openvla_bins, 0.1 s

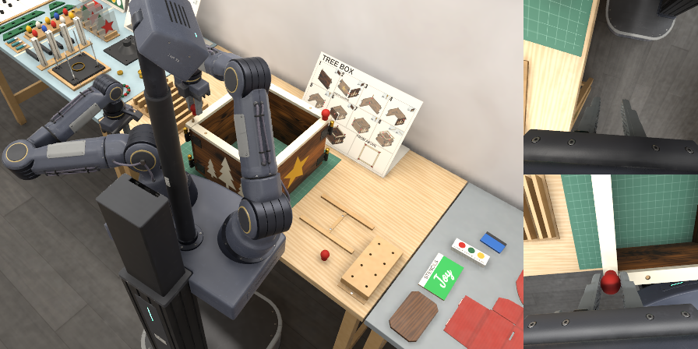R -214 -212 1521, -1 65 76, 76 50 -42, 27. L -462 -115 1594, -1 64 76, -49 67 -57, 30. Base. Camera 1313, 1 -64 -77

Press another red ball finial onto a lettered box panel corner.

127 130 128 128 128 128 0 128 128 128 128 128 128 69 128 128 128
